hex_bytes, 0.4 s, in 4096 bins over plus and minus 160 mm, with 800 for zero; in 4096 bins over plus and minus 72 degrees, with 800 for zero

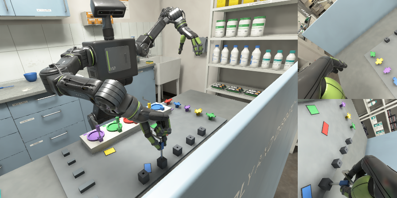R 17 329 410, 29 90 -32, 74 0 67, 0, tips 15 37 124, 16 59 125, 6 44 69, -10 40 61, -21 39 55. L 211 124 920, 0 100 0, -67 0 75, 96, tips 15 12 123, 21 -106 124, 4 -106 125, -13 -107 122, -28 -104 102. Base. Camera 423, -2 39 92, 100 6 0

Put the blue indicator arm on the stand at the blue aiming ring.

7BA7FF79B800800800FFF8008008008008008008018047D280280A7D87F280E7DC800800800800800800000800800800800800800800800800800800800800800800800800800
